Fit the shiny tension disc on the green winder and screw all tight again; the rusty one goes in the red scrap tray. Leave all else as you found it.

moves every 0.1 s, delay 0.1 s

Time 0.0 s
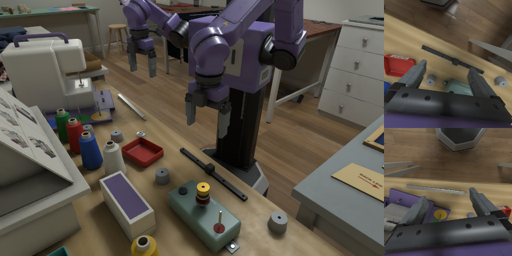C532 R454588486500600500580500440094e430525567 L511596399500600500580500440094e566505452

hold
B505500497
B518500492
B532500485
B537499482
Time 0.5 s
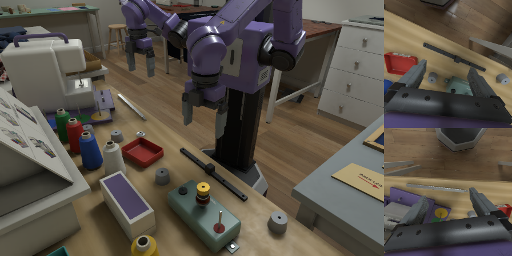C532 R451588485499600499579500439094e429525565 L507595396499600500579500439094e563504449

B531499484
B516500493
hold
hold
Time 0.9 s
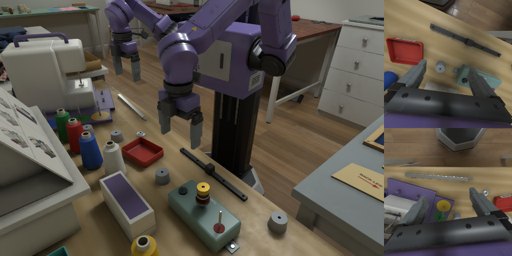C532 R441589479501600500577500436094e422525560 L494597388501600501577500436094e552505439

hold
hold
hold
hold
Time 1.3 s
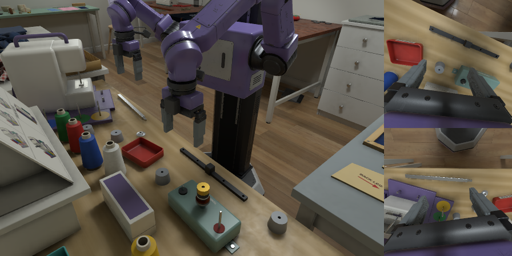C532 R442589479500600500577500436094e423525560 L495596389500600500577500436094e553505439

hold
L503499494500515500460
L504500486500531500460
L507499478500548500460
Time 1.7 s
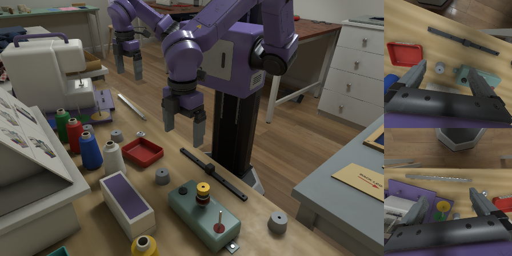C532 R443588479500600500577500436094e422525560 L496596388500600500569500428094e553505438

L509499473500558500500
L510498471500564500460
L509499471500565500485
L509498471500566500500
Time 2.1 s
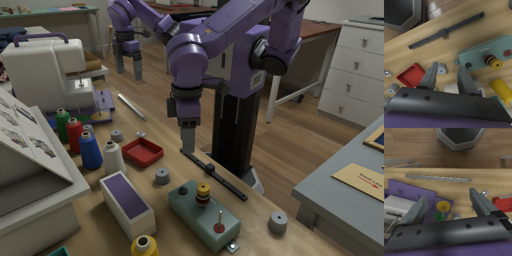C532 R443588479500600500577500436094e422525561 L499595378500600500501500400040e561510427

L509498470500566500500
L510498470499566500500
L510499470499566500500
L510498471500566500500
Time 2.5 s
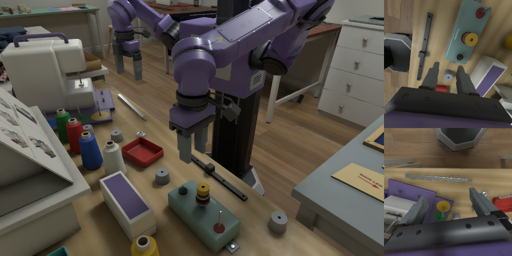C532 R443588479500600500577500436094e422525561 L503594367500600500424500434040e568518415

L510498471500566500500
L509498471500565500500e508527482
L509499472500563501500
L508499476500553500500
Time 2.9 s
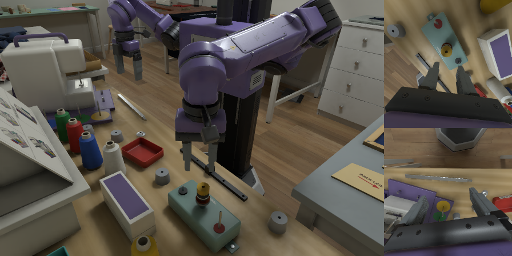C532 R443588479500600500577500436094e422525561 L506594356500600500401500515040e572528408

L506499482499541500500
L503499491499523500500
hold
L500500500500502500500
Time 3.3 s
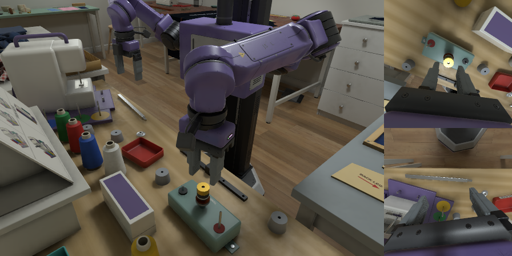C532 R443588479500600500577500436094e422525560 L508593350500600500419500558040e572534404

hold
hold
hold
L499511500
L498522499
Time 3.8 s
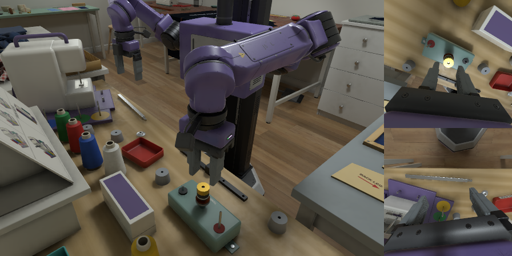C532 R443588479500600500577500436094e422525560 L508594350500600500419500559040e572534404

L499527499500501500500
L499522499
L500513500
hold
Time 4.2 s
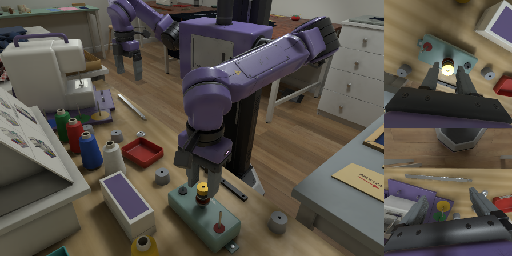C532 R443588479500600500577500436094e422525560 L508603349500600500419500559040e572537403

hold
hold
L500500500500500500475
hold
hold
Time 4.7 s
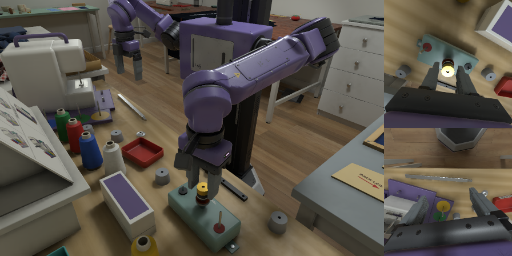C532 R443588479500600500577500436094e422525560 L508603349500600500420500559039e572538403

hold
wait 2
L500500500500475500500
L500500500500450500500
L500500500500434500500e493489506
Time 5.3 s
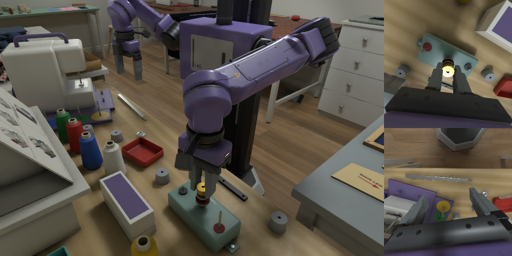C532 R443588479500600500577500436094e422525560 L508603349500600500415500553026e571537403

L500500501500432500500
L500500501500431500500
L499500501500431500500
L499500501500431500500
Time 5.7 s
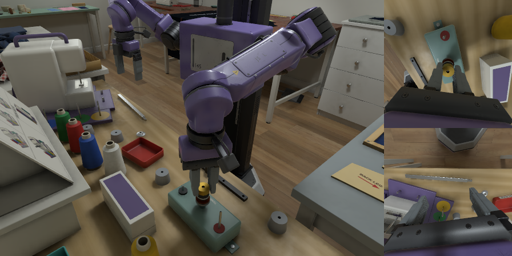C532 R443588479500600500577500436094e422525560 L508603349500600500405500468026e568532405

L499500500500432500500
L499500500500432500500e488490509
L499500500500432500500
L499500500500431500500
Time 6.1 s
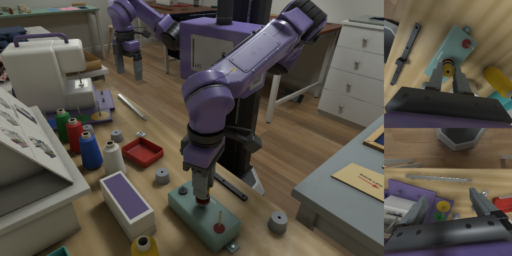C532 R443588479500600500577500436094e422525560 L508603349500600500466500406026e563528409

L499500500500431500500
L499500500500431500500
L499500500500432499500
L499500500500432499500
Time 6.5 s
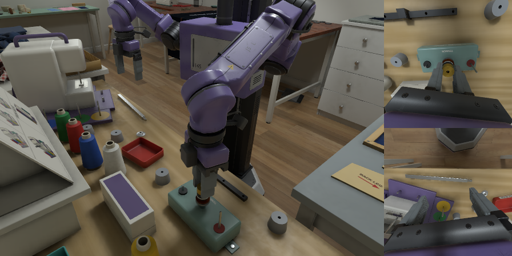C532 R443588479500600500577500436094e422525560 L508603349500600500553501415026e558524413

L499500499500432500500
L499500499500431500500e485498509
L499500499500431500500
L499500499500432500500
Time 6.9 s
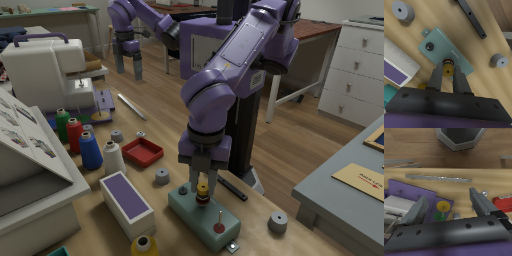C532 R443588479500600500577500436094e422525560 L508603350500600500599500488026e551523417

L500500499500432500500
L500500499500432499500
L500500499500431499500
L500500499500431499500
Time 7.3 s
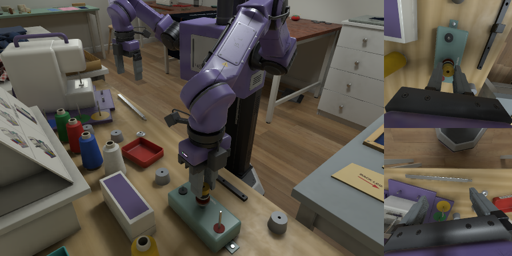C532 R443588479500600500577500436094e423525560 L508603349499600500571500570026e545523420

L500500500500436499500
L500500500500457499500
L500500500500480499500
hold
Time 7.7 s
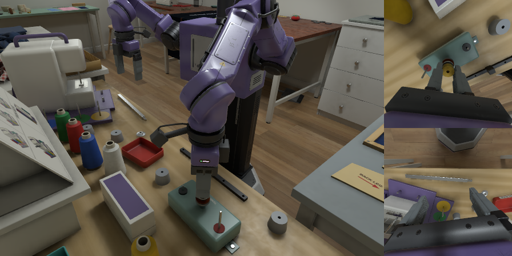C532 R443588479500600500577500436094e422525560 L508603349500600500500500600026e540523423

hold
hold
L500500500500500500510
L500500500500500500509
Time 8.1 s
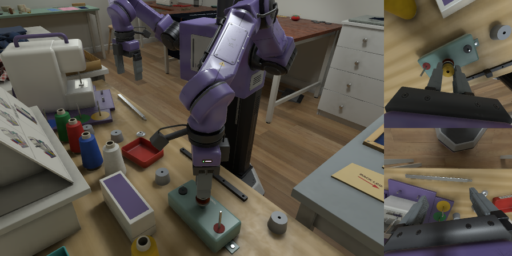C532 R443588479500600500577500436094e422525560 L508603349500600500495500600026e539524423

hold
hold
L501500500500514500500
L500500500500538500500
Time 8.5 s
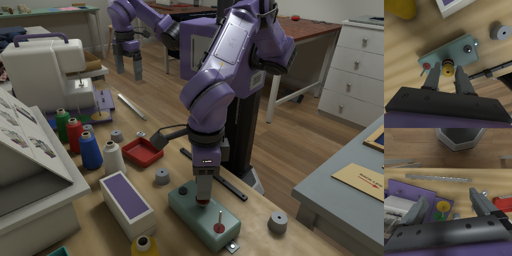C532 R443588479500600500577500436094e422525560 L508603349500600500496500600035e539524423

L500499500500558500500
L500499500500566500500
L500499500500568500500
L500500500500569500500
